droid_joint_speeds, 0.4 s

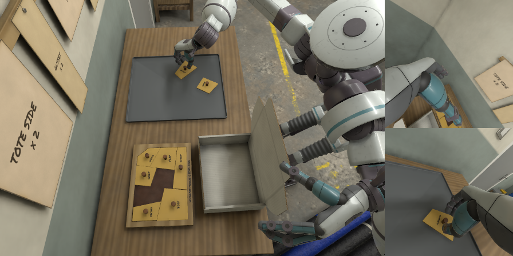R joints 147 70 -106 128 62 -100 105, 646 -380 916, -1 -1 -100, 62 -78 0, 33, tips 21 31 154, 34 85 155, 9 85 155. L joints 62 75 33 133 74 -89 118, 563 424 1285, 73 -60 -33, -59 -79 15, 119, tips 21 14 152, 30 -130 154, 6 -130 154. Torso joints 277. Base. Camera 768 520 1834, -8 -49 -87, -98 19 -1

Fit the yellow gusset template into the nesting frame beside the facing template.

[-0.09, 0.00, -0.02, 0.01, -0.08, 0.05, 0.04, 0.88, 0.000, 0.017, 0.000, 0.000, -0.020, 0.000, 0.000, -0.020, 0.000, 0.00, 0.00, 0.00, 0.00, 0.00, 0.00, 0.00, 0.00, 0.000, 0.000, 0.000, 0.000, 0.000, 0.000, 0.000, 0.000, 0.000, 0.000, 0.000, 0.000, 0.000]
